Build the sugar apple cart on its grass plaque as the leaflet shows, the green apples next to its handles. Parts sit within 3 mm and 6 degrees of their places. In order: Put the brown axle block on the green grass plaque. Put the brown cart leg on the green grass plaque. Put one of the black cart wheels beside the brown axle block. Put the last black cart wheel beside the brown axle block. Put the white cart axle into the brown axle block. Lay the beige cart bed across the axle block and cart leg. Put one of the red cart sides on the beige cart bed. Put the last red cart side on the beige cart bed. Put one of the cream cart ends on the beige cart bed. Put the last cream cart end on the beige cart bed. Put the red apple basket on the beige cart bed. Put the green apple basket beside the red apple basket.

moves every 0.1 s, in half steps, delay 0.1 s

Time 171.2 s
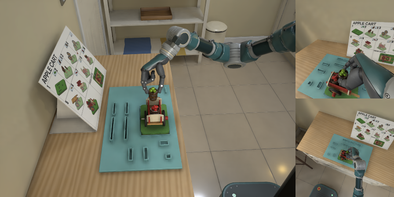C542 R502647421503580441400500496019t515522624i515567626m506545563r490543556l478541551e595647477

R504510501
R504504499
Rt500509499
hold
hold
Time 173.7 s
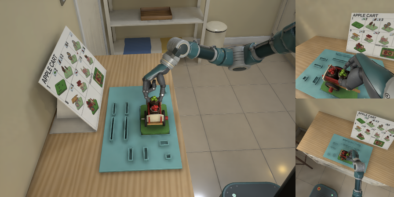C542 R503659422503581441400501496019t514522625i515567626m506545563r490543556l478541551e599650476

R503506497
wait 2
R501500497t501505499i501495499
Rt499500500i500499500
Rt500499500i500501500
Rt500498500i500502500
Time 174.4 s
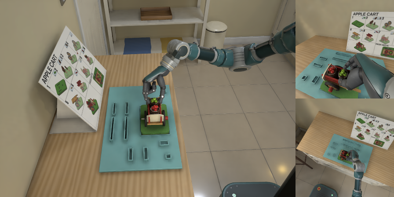C542 R503661422503581441400501496021t514521625i515568626m506545563r490543556l478541551e600650476

Rt500498500i500502500
Rt500497500i500503500
Rt500493500i500510500m500499504r500498504l500500502
Rt500493499i500513499m500498507r500499503l500499503
Rt501496500i500509500m500498508r500498507l501498506
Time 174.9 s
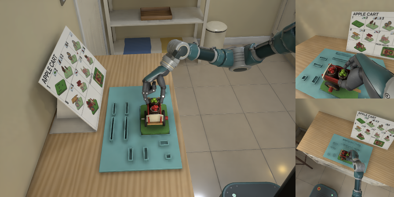C542 R503661422503581441400501496029t514515625i515575626m506544565r490542558l478541552e600650476

Ri500503500m500500506r500500504
Rm500501505r500500504l500500503
Rr500500502l500500502
R502492499r500500502l500500502
R504482499
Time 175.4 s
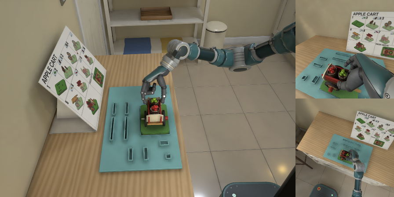C542 R503661422503581441400501496035t515513625i515581626m506544574r490541564l478540558e600650476

R504474499r500499501
R501472497r500499501
R503468503
R507464513r500500501
R513464531r500500501
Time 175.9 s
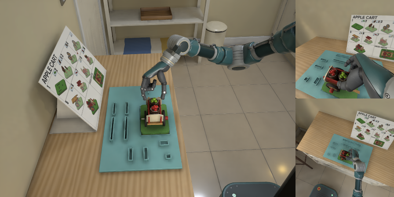C542 R503654423503581441400501496035t515513625i515581626m506544574r490540565l478539559e598648478

R521466552
R523474564
R522482562
R517488549
R512492534
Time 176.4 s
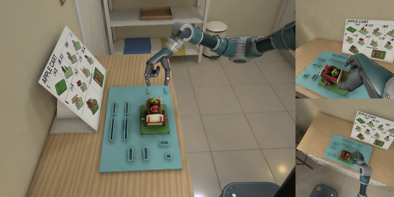C542 R507647437503581441400501497035t515513625i515581626m506544574r490540566l478539559e604643486

R509496520
R505498509
R503498503
hold
hold
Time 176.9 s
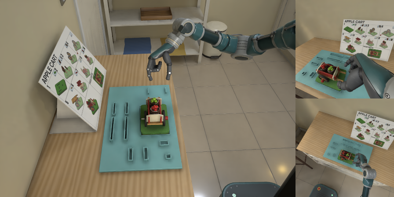C542 R509647441503581441400501496035t515513625i515581626m506544574r490540566l478539559e605643487

hold
hold
hold
hold
hold
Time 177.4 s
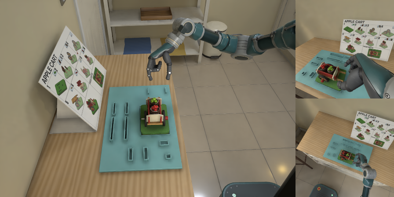C542 R509647441503581441400501496035t515513625i515581626m506544574r490540566l478539559e605643487

hold
hold
hold
hold
hold
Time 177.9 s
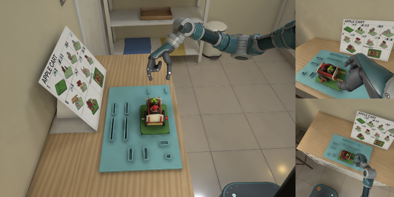C542 R509647441503581441400501496035t515513625i515581626m506544574r490540566l478539559e605643487

done
